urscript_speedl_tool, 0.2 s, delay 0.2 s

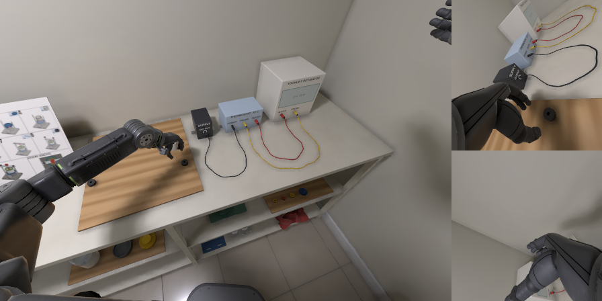R 334 49 370, -24 -1 97, 92 33 23, 81, tips 13 -10 103, 18 89 104, 3 90 105, -11 90 102, -24 88 86. L -202 539 463, -1 100 0, -49 0 -87, 40, tips 13 -13 104, 20 -66 105, 5 -66 105, -9 -34 56, -18 -33 50. Base. Camera 1493, 0 75 66, 100 0 0

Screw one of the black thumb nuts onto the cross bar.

speedl(in_tool([-0.002, -0.004, 0.007, 0.00, 0.00, 0.00]), a=5) # right
rq_move(0) # right
set_thumb([0.000, 0.000, 0.000]) # right
set_index([0.000, 0.000, 0.000]) # right
set_middle([0.000, 0.000, 0.000]) # right
set_ring([0.000, 0.000, 0.000]) # right
set_little([0.000, 0.000, 0.000]) # right
speedl(in_tool([-0.006, -0.002, 0.003, 0.00, 0.00, 0.00]), a=5) # left
rq_move(129) # left
set_thumb([0.000, 0.000, 0.000]) # left
set_index([0.000, 0.000, 0.000]) # left
set_middle([0.000, 0.000, 0.000]) # left
set_ring([0.000, 0.000, 0.000]) # left
set_little([0.000, 0.000, 0.000]) # left
set_base([0.001, 0.001, 0.01])
